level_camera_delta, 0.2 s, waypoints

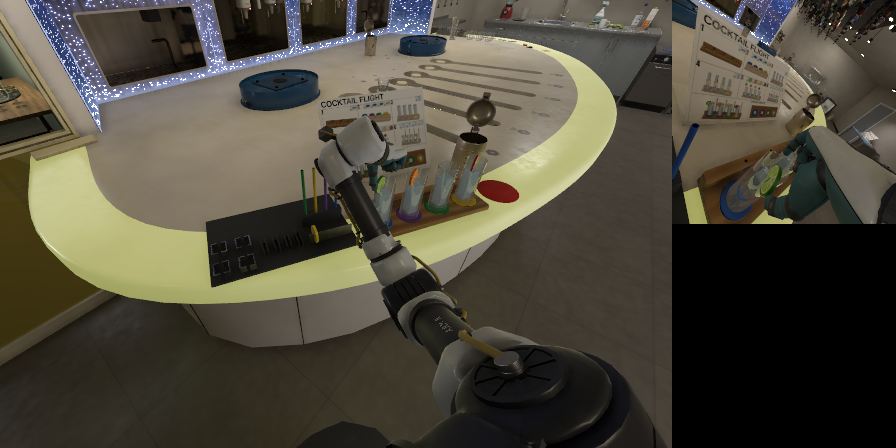R 120 399 630, 14 97 22, 53 -26 81, 41, tips 15 8 124, 15 85 125, 7 43 74, -10 40 64, -21 39 58. Base. Head -35 41. Camera 595, 0 67 74, 100 0 0

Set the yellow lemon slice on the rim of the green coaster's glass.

R498483500500496500499t500500500i500501500m500501499r500500501l500500502 B500500500 E501500
